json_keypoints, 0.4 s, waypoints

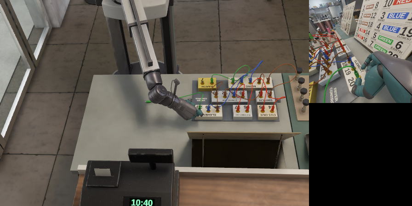R 648 417 54, -57 42 -71, 68 72 -12, 12, tips 17 26 104, 18 69 105, 6 35 86, -9 31 77, -18 32 67. Base. Camera 1809 494 1484, -63 -15 -76, -13 99 -9
{"arm": {"points": [716.2, 367.3, 138.6, 637.0, 405.8, 55.6, 658.5, 428.6, 51.7], "thumb": [17.4, 25.8, 104.0], "index": [17.7, 69.4, 105.2], "middle": [6.1, 35.4, 85.8], "ring": [-8.8, 30.9, 77.2], "little": [-18.3, 32.4, 67.4]}, "base": [0.0, 0.0, 0.000]}

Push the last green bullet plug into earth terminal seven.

{"arm": {"points": [717.8, 362.2, 230.6, 650.0, 392.8, 135.0, 672.7, 414.9, 131.3], "thumb": [17.3, 25.5, 104.0], "index": [17.7, 69.5, 105.2], "middle": [6.1, 35.8, 86.6], "ring": [-8.9, 31.1, 77.5], "little": [-18.2, 32.4, 70.2]}, "base": [0.0, -0.1, 0.000]}
